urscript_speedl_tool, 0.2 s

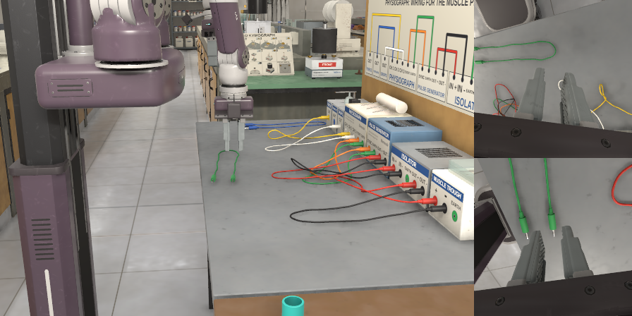R -11 346 1323, 0 100 -1, 100 0 3, 24. L -68 171 1652, 0 98 -18, 34 17 92, 23. Base. Camera 1217, 0 28 96, 100 1 0

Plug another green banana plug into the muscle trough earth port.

speedl(in_tool([-0.007, -0.001, -0.001, 0.00, 0.00, 0.00]), a=5) # right
rq_move(190) # right
speedl(in_tool([-0.003, -0.009, -0.003, 0.00, 0.00, 0.00]), a=5) # left
rq_move(193) # left
set_base([0.000, 0.000, 0.00])
